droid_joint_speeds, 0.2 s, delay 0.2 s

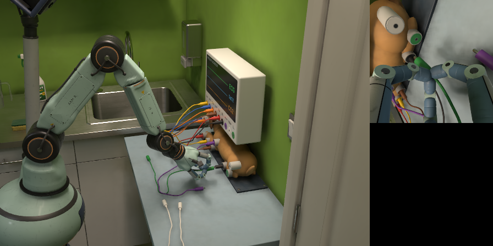R joints 9 26 127 -34 -30 -146, 539 -24 54, 71 15 -68, -70 15 -70, 1, tips 0 -8 130, 8 2 133, -9 2 133. Torso joints 282. Camera 130 -1302 887, 23 88 -43, 97 -25 -1

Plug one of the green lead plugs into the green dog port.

[-0.02, 0.16, -0.20, 0.00, 0.05, 0.03, 1.00, 0.000, 0.000, 0.000, 0.000, 0.000, 0.000, 0.000, 0.000, 0.000, 0.000]
